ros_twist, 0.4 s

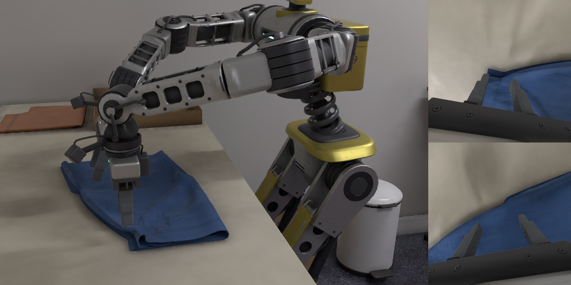R 557 107 846, 37 1 -93, 2 -100 0, 70. L 513 342 849, 1 0 -100, 2 -100 0, 41. Base. Camera 568 1192 1291, -24 -91 -34, -97 26 0

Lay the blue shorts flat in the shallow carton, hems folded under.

right_twist: {linear: {x: 0.000, y: 0.000, z: 0.000}, angular: {x: 0.00, y: 0.00, z: 0.00}}
right_gripper: {position: 0.070}
left_twist: {linear: {x: -0.082, y: -0.037, z: 0.010}, angular: {x: 0.01, y: -0.11, z: 0.02}}
left_gripper: {position: 0.073}
cmd_vel: {linear: {x: 0.000, y: 0.000}, angular: {z: 0.000}}
